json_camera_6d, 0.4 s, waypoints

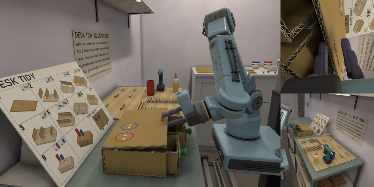R 90 92 625, -91 35 24, -39 -90 -19, 22. Base. Camera 1205, -3 -96 -26
{"arm": {"position": [0.090, 0.092, 0.625], "rotation": [-0.153, 0.267, -0.952, -0.394, -0.900, -0.189], "gripper": 0.022}, "base": [0.000, 0.000, 0.000]}

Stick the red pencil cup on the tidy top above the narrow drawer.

{"arm": {"position": [0.092, 0.108, 0.629], "rotation": [-0.152, 0.262, -0.953, -0.471, -0.867, -0.163], "gripper": 0.022}, "base": [0.000, 0.000, 0.000]}
